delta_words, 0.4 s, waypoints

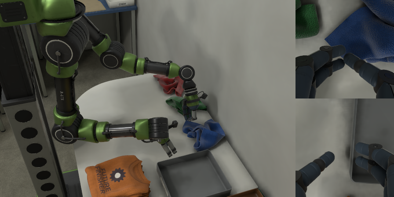R 92 1049 898, 36 93 11, 45 -7 -89, 30, tips 0 -24 146, 12 23 146, -12 23 146. L 207 1090 1124, 0 100 1, 38 1 -92, 0, tips 0 7 143, 12 -8 146, -12 -7 146. Base. Camera 1152, 0 65 76, 100 0 0

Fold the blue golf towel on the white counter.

R right 0 open 1t500499500i500500500m500500500 L right 11 up 35 near 11 tipnear 5 cw 1 tipright 2 open 11t500508502i500494501m500493501
